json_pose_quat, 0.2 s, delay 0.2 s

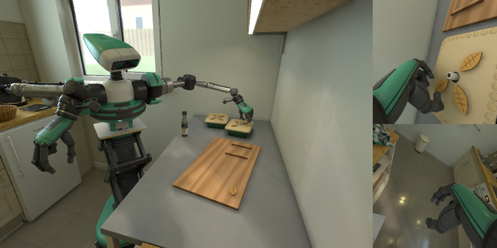R 543 -303 229, 1 0 -100, 45 -89 0, 40, tips 15 20 124, 24 74 125, 6 74 125, -10 40 66, -22 39 59. L 330 775 77, 4 30 -95, -99 13 0, 21, tips 17 -22 107, 17 -72 108, 6 -43 74, -10 -40 66, -21 -39 60. Base. Camera 1144 -248 540, -78 50 -36, 54 84 0
{"right": {"position": [0.543, -0.303, 0.229], "rotation": [0.001, 0.973, 0.231, 0.003], "gripper": 0.040, "thumb": [0.015, 0.020, 0.124], "index": [0.024, 0.074, 0.125], "middle": [0.006, 0.074, 0.125], "ring": [-0.010, 0.040, 0.066], "little": [-0.022, 0.039, 0.059]}, "left": {"position": [0.330, 0.775, 0.077], "rotation": [0.114, -0.651, 0.744, 0.099], "gripper": 0.021, "thumb": [0.017, -0.022, 0.107], "index": [0.017, -0.072, 0.108], "middle": [0.006, -0.043, 0.074], "ring": [-0.010, -0.040, 0.066], "little": [-0.021, -0.039, 0.060]}, "base": [0.000, 0.000, 0.000]}

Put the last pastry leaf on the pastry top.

{"right": {"position": [0.543, -0.304, 0.229], "thumb": [0.015, 0.019, 0.124], "little": [-0.021, 0.039, 0.059]}, "left": {"position": [0.370, 0.722, 0.096], "rotation": [0.089, -0.687, 0.716, 0.079], "gripper": 0.022, "thumb": [0.017, -0.021, 0.107], "index": [0.017, -0.073, 0.108], "middle": [0.007, -0.043, 0.074]}}
